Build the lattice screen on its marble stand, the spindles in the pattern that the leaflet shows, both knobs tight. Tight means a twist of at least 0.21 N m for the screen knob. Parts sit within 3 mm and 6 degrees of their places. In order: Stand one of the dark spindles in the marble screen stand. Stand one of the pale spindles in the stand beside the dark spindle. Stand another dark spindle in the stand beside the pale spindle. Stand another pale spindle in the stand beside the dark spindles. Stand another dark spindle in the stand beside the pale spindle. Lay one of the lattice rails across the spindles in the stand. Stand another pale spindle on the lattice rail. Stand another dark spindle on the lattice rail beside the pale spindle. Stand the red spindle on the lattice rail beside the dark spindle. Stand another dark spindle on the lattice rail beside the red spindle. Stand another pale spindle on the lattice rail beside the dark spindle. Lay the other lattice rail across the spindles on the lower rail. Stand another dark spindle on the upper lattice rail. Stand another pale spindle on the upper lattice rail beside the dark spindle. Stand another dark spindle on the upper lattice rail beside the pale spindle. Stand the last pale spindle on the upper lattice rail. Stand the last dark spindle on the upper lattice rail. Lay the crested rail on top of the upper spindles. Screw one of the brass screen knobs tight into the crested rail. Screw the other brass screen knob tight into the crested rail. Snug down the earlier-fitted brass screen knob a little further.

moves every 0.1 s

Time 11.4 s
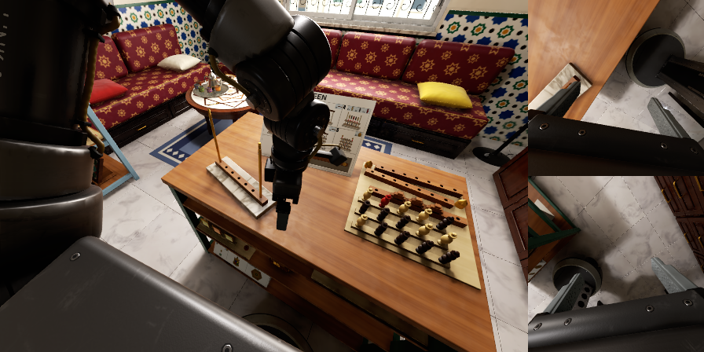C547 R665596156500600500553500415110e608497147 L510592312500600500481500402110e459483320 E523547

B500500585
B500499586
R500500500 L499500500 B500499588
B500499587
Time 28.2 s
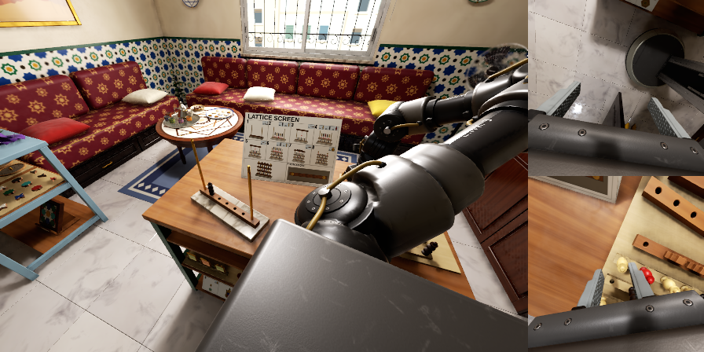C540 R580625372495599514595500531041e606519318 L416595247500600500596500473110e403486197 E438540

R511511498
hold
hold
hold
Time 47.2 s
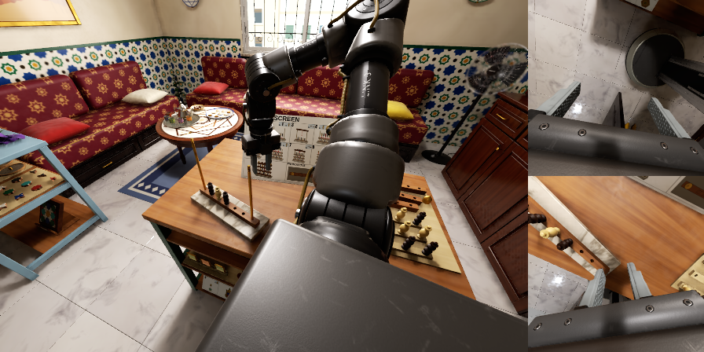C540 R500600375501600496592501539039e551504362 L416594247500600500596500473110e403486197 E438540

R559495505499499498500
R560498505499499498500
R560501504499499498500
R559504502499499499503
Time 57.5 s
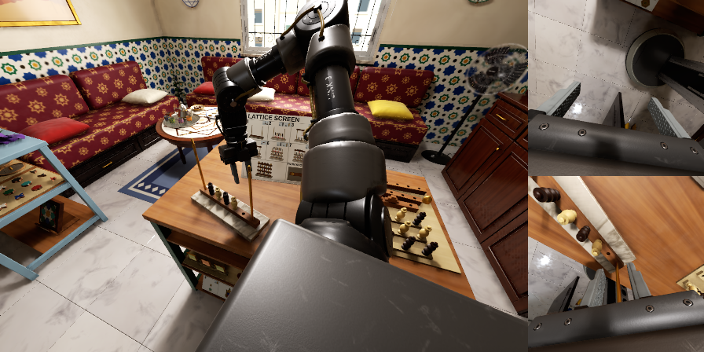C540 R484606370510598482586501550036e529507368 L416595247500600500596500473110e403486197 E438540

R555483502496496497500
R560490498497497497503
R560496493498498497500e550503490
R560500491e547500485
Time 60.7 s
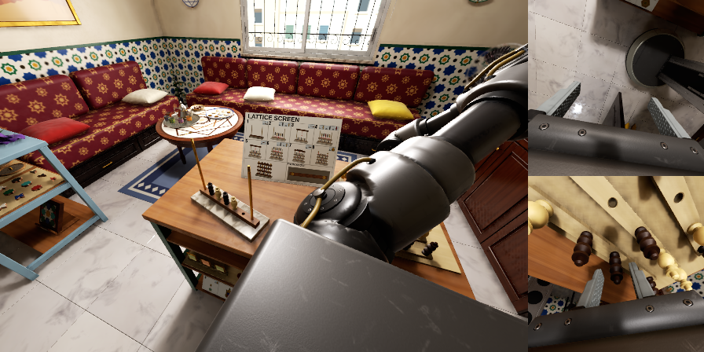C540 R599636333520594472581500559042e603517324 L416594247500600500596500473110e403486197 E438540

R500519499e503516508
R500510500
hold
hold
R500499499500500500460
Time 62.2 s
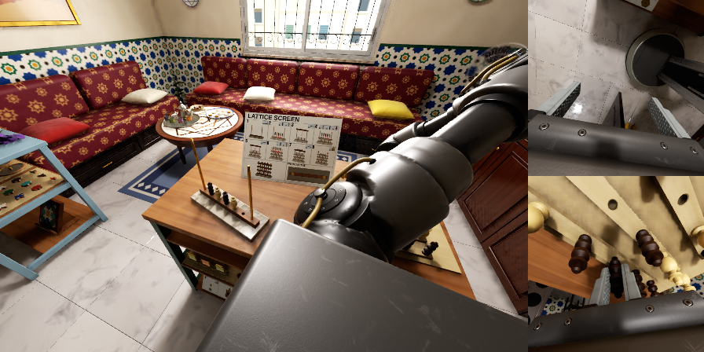C540 R599636333520594472581500559019e603518324 L416594247500600500596500473110e403486197 E438540

R489459503
R476456507e484468493
R464459510e481472501
R454465514e478478512
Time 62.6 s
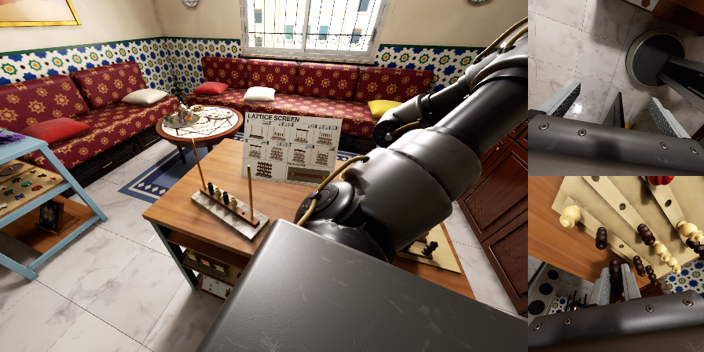C540 R591619336520594473581500559019e597505322 L416594247500600500596500473110e403486198 E438540

R448473516e477484520
R445480517
R444485517
R442489519
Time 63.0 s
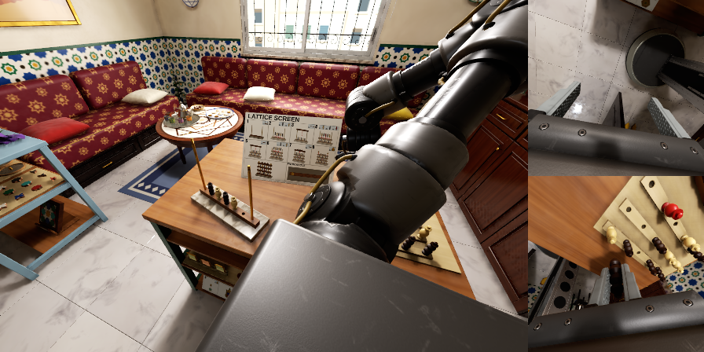C540 R570610342521594473581500559019e587500331 L416594247500600500596500473110e403486197 E438540

R441492521
R441496522
R442499522
R442501523
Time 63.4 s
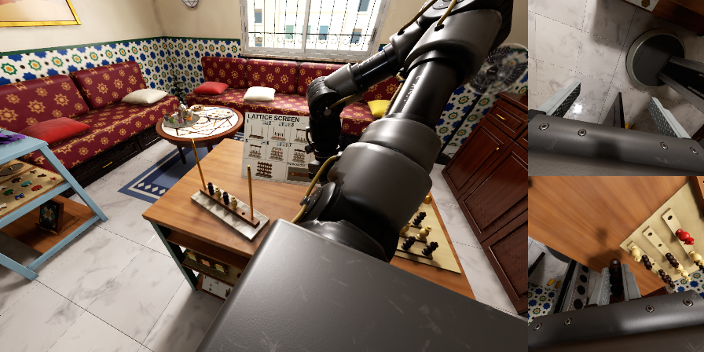C540 R547607351521594472581500559019e575503347 L416594247500600500596500473110e403486197 E438540

R443502523
R443504524
R443506524
R443508524
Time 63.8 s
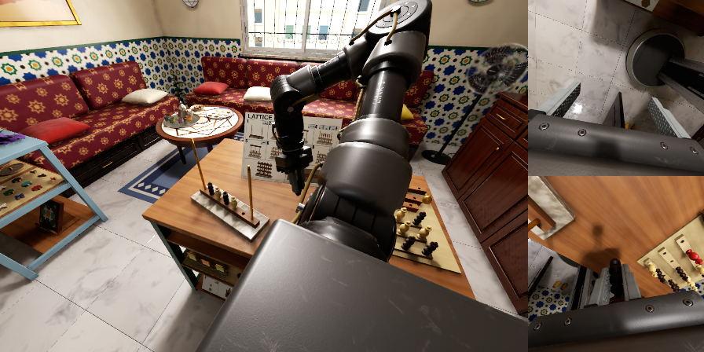C540 R527608359521594472581500559019e560510362 L416594247500600500596500473110e403486197 E438540

R443508524e444506523
R442509522
R442510518
R441513511
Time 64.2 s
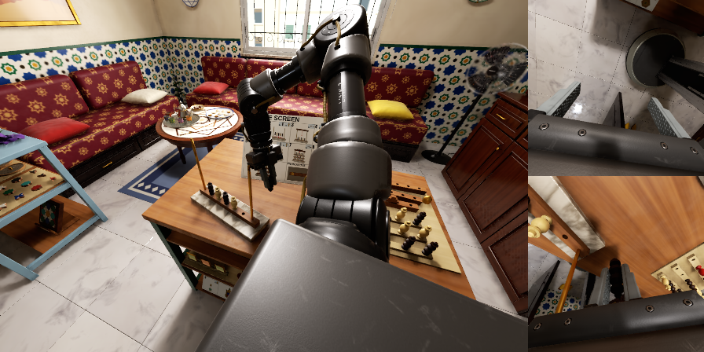C540 R502612369521594472581500559019e537511370 L416594247500600500596500473110e403486197 E438540

R442516503
R453519486
R466521471
R480521469
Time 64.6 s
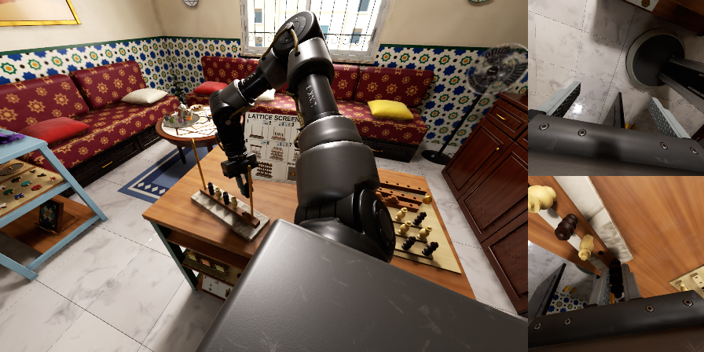C540 R483620365521594472581500559019e518514371 L416594247500600500596500473110e403486197 E438540

R489518478
R496511489
hold
hold
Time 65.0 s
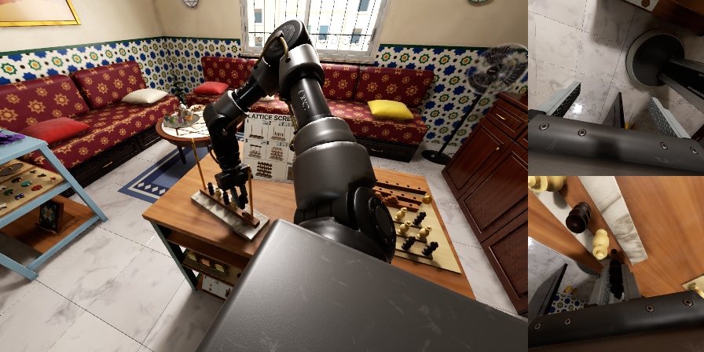C540 R480625359520594472581500559019e514517372 L416594247500600500596500473110e403486197 E438540

R500499500
hold
hold
R500508500
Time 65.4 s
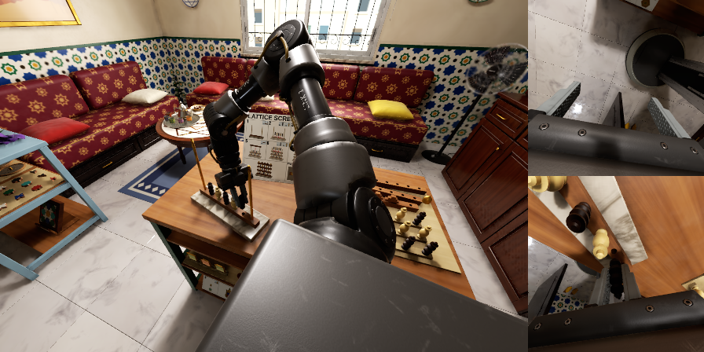C540 R480625359520594473581500559019e514517373 L416594247500600500596500473110e403486197 E438540

R500515500
R500518500
R500514500
R500512499
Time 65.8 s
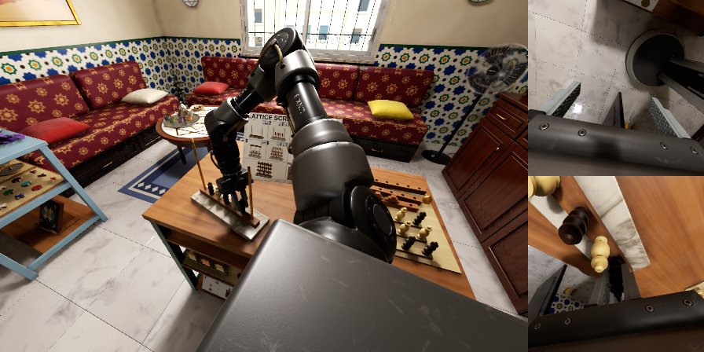C540 R480631359520594472581500559019e512521374 L416594247500600500596500473110e403486197 E438540

R500510499
R500507500
hold
hold
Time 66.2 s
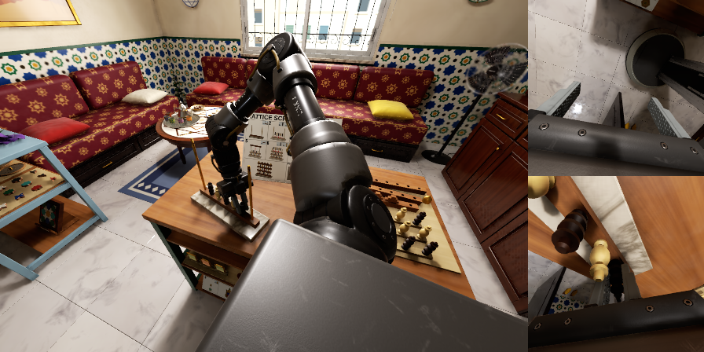C540 R480634359520594472581500559019e511522374 L416594247500600500596500473110e403486197 E438540

R500500500500500500517
hold
hold
hold
hold
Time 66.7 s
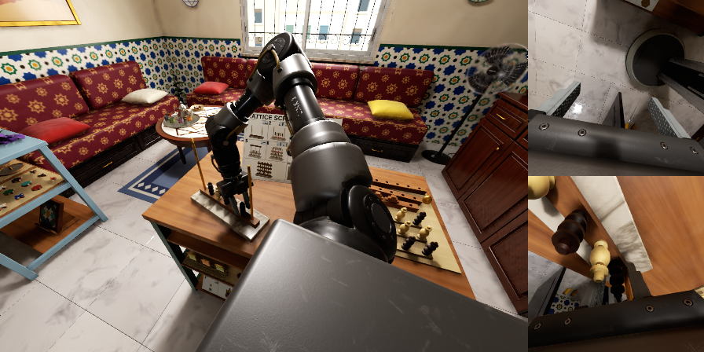C540 R480634359520594472581500559036e511522374 L416594247500600500596500473110e403486197 E438540

hold
R500490500
R500481500
R500477500
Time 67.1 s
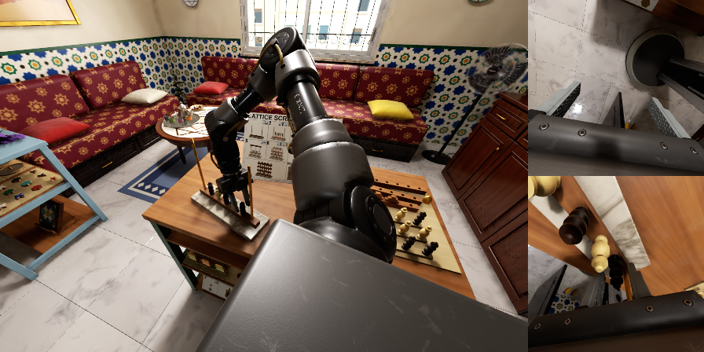C540 R480629359520594472581500559036e512520373 L416594247500600500596500473110e403486197 E438540

R500480499
R500488500
hold
hold
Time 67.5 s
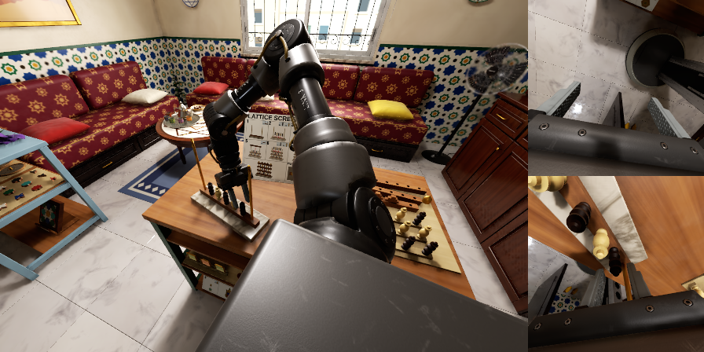C540 R480625359520594472581500559036e514517372 L416594247500600500596500473110e403486197 E438540

hold
hold
R498500499500499500500 B500500499
R496500499 L500500501 B500500495
R495500499500499500500 L501500504500501500500 B500500489
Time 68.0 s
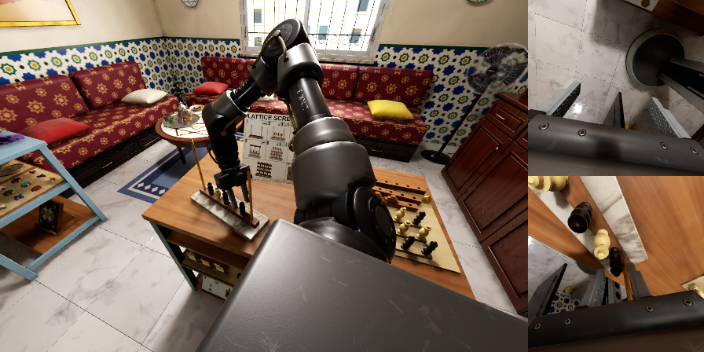C540 R479625359520594473580500560036e513517372 L416594247500600500596500473110e403486197 E438540

R495500499500499500500 L502500507500502500500 B500500484
R494500498 L503500507500502500500 B500500483
R492500498500498500500 L502500505500502500500 B500500483
R489499497500497500500 B500500486
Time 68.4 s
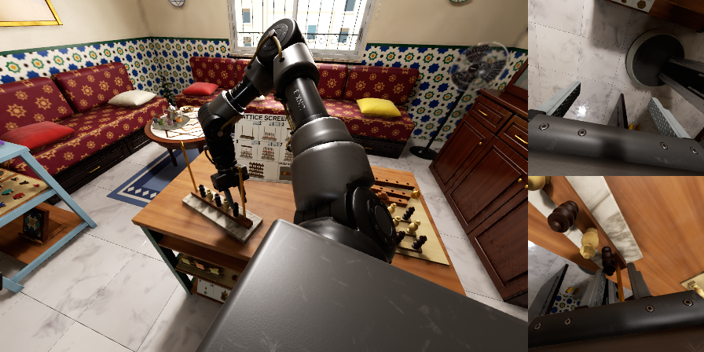C540 R477625358521594473579500561036e510516371 L416594249500600500595500470110e403486199 E438540

R488499496500497500500 L499500498500500500500 B500500490
R489500496500498500500 L498500495500498500500
R489500497500498500500 L498500493
R490500497 L498500493500498500500
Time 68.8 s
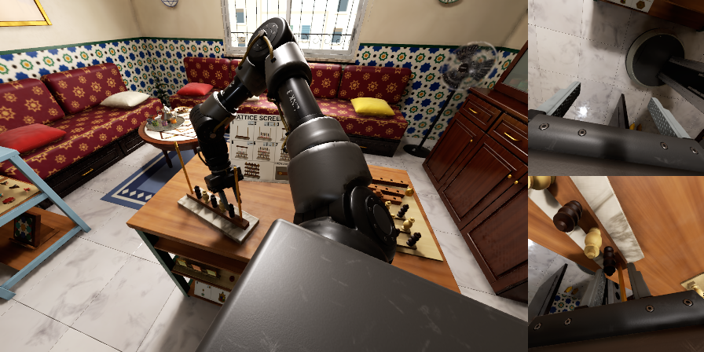C540 R472625357522594474577500564036e505516370 L416594248500600500596500471110e403486198 E438540

R493500498500499500500 L499500495
R497500499500499500500 L500500497500499500500
hold
L500499500
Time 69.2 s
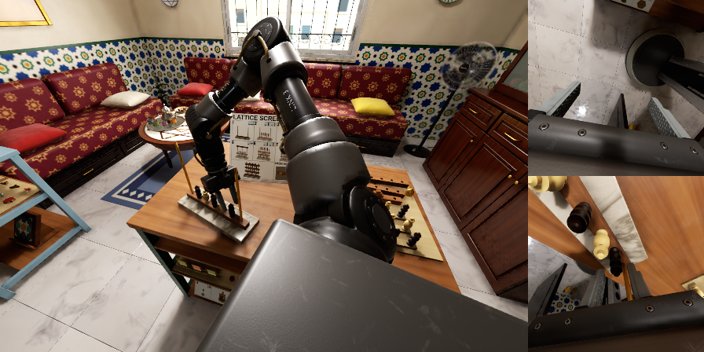C540 R470625357522594474576500565036e503516370 L416595247500600500596500473110e403486197 E438540

hold
hold
hold
R503489504
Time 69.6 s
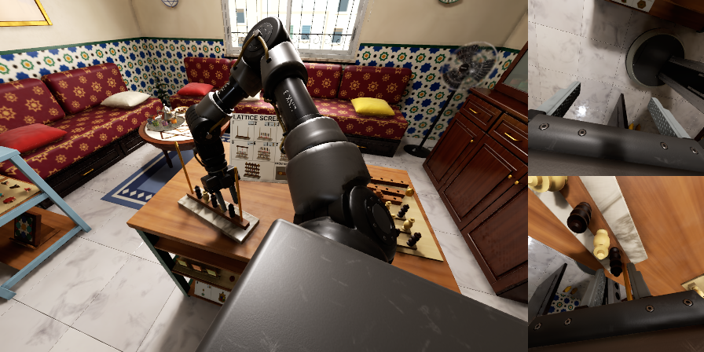C540 R471625357522594474576500565036e503516370 L416594247500600500596500473110e403486197 E438540

R507479510501499500500
R515472521501497501500
R524471530502496502500
R534476536502495502500
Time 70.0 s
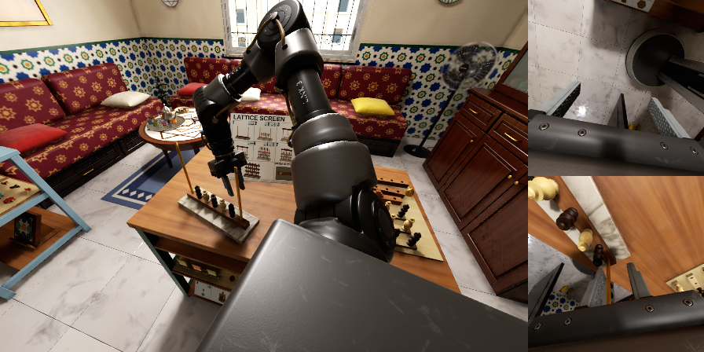C540 R478614366521595477574500568036e511510369 L416594247500600500596500473110e403486197 E438540

R541482536503493502500
R548489532503492502500
R551493528503492503503
R554496525503492503500
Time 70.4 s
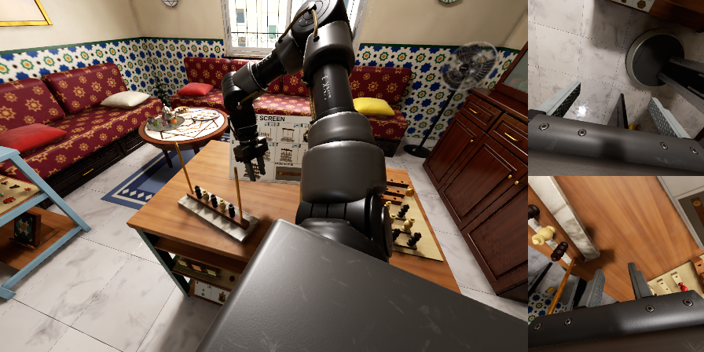C540 R496610378519596482566501575039e528506368 L416594247500600500596500473110e403486197 E438540

R555498524504492503500
R557500523504491503500
R557501522504491503500
R556501520503492503500
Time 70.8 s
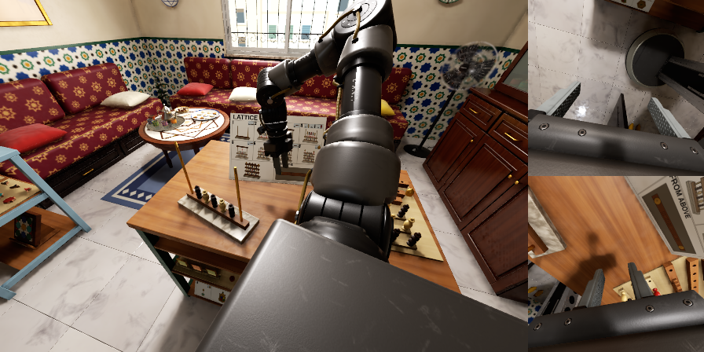C540 R519610387516598488557500582039e549508365 L416594247500600500596500473110e403486197 E438540

R556502519503492503500
R556502519503492504500
R557503519503492504503
R558503519503492503500
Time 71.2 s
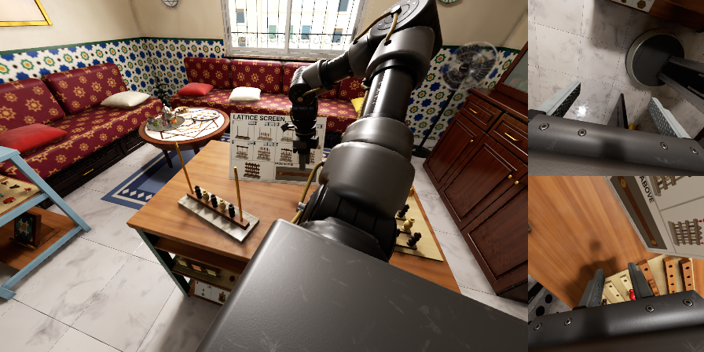C540 R541611394511599493548501588042e565508358 L416594247500600500596500473110e403486197 E438540

R558504518503492503500
R556505517502493503500
R556506516502494503500
R556506515502494503500
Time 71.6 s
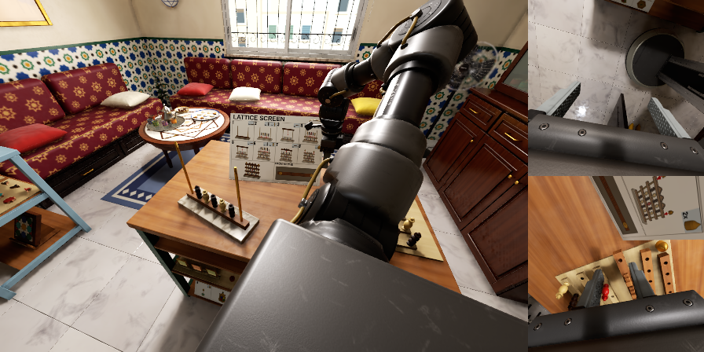C540 R563613401507600497539501592042e574508353 L416594247500600500596500473110e403486197 E438540

R557507515502494502500
R558508514501495502500
R557510514501496502500
R556511513501496502500
